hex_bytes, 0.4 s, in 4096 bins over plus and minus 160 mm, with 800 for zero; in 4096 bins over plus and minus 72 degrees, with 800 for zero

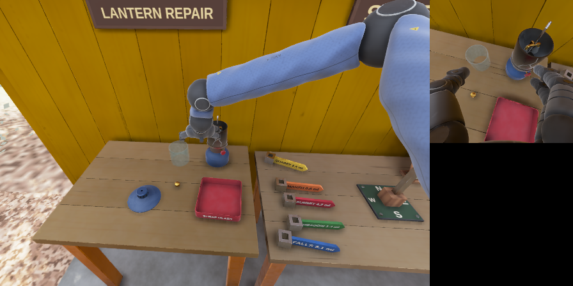R -69 530 700, -9 75 66, 99 0 14, 131, tips 0 -78 177, 15 76 178, -15 76 178. Camera 800, 0 63 78, 100 0 0

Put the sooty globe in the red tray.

946B7D8748038687F722A800800800800800800800800800
